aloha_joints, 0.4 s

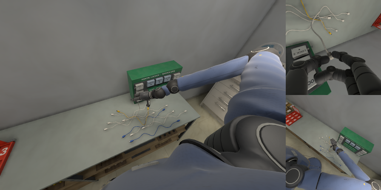R joints 91 69 -124 133 -7 -29 40, 652 -195 296, 60 50 -62, -9 81 58, 0, tips 0 -22 168, 15 3 174, -15 -25 119. Torso joints 930. Base. Head -24 47. Camera 128 -41 926, 62 -27 -73, -40 -92 0
[1.582, 1.200, -2.169, 2.329, -0.119, -0.501, 0.700, 0.00, 0.000, -0.022, 0.168, 0.015, 0.003, 0.174, -0.015, -0.025, 0.119, 0.930, 0.000, 0.000, 0.000, -0.412, 0.819]

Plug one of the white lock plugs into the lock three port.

[1.484, 1.200, -2.214, 2.270, -0.058, -0.636, 0.738, 0.00, 0.000, -0.013, 0.163, 0.015, -0.009, 0.168, -0.015, -0.025, 0.119, 0.931, 0.000, 0.000, 0.000, -0.411, 0.819]
